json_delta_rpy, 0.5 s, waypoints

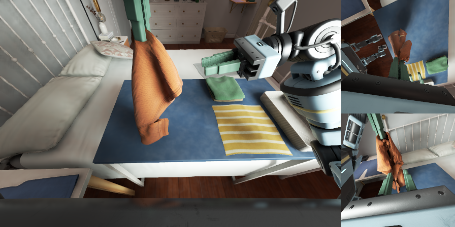R 479 -92 1084, 0 97 -24, 100 0 0, 30. L 442 49 1166, -1 0 -100, 85 -52 0, 3. Base. Head 0 52. Camera 212 0 1231, 62 0 -78, 0 -100 0

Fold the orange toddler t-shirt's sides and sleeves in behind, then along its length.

{"right": {"position": {"x": -0.1, "y": -0.3, "z": -0.1}}, "left": {"position": {"x": 0.0, "y": 0.0, "z": 0.1}, "grip": 0.04}}
